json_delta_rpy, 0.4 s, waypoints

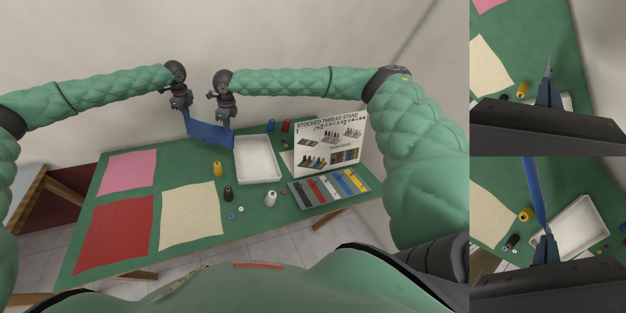R 711 -55 261, 0 0 -100, 87 -50 0, 2. L 818 131 261, 0 0 -100, 87 -50 0, 2. Base. Head -8 50. Camera 143 -10 743, 63 -9 -77, -14 -99 0

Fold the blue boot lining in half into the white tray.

{"right": {"position": {"x": -22.3, "y": -43.0, "z": 2.1}, "rotation": {"roll": 0.1, "pitch": 0.0, "yaw": -12.8}, "grip": 0.04}, "left": {"position": {"x": 15.8, "y": -72.0, "z": 1.7}, "rotation": {"roll": 0.1, "pitch": -0.3, "yaw": -12.9}, "grip": 0.04}}
